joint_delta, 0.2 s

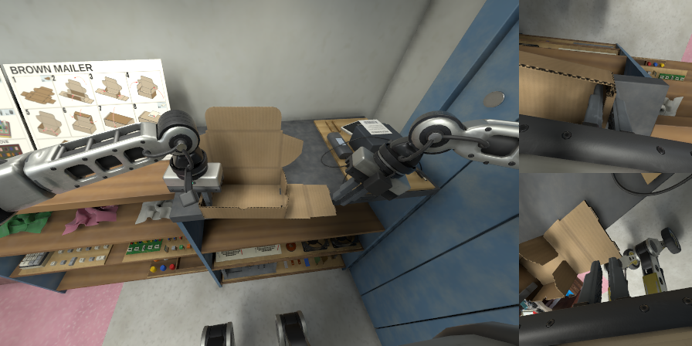R joints 97 80 -107 125 -80 61 -111, 352 -240 880, 9 41 -91, -46 -79 -40, 11. L joints 72 32 -79 108 -104 95 -114, 398 92 852, 0 0 -100, 14 99 0, 9. Torso joints 360. Base. Camera 119 -11 1235, 69 -9 -72, -13 -99 0

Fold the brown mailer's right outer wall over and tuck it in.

R476518499471532485343500 L496503498499495496498491 B500500500
